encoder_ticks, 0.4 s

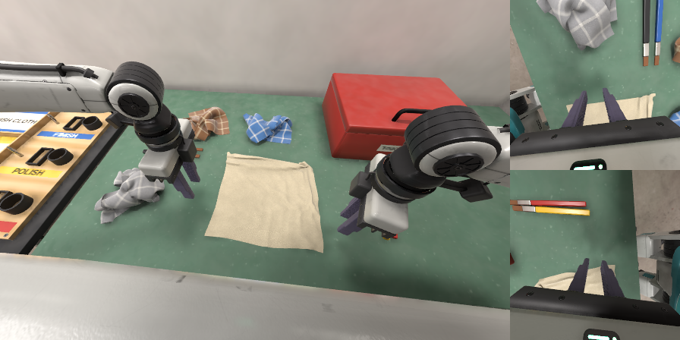R joints 74 54 -75 138 85 -98 12, 304 -186 869, 1 1 -100, -94 33 0, 29. L joints 103 52 -106 126 94 -80 -18, 360 194 871, -1 0 -100, 100 -2 -1, 38. Torso joints 312. Base. Head 6 54. Camera 142 7 1271, 58 6 -81, 10 -99 0
2888,2659,1198,3613,3014,934,2180,29,3220,2634,841,3477,3112,1133,1840,38,312,0,0,2048,2114,2667

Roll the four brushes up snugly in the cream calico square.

2891,2726,1222,3575,3035,933,2254,35,3238,2659,825,3325,3142,1118,1659,47,309,0,0,2048,2114,2667
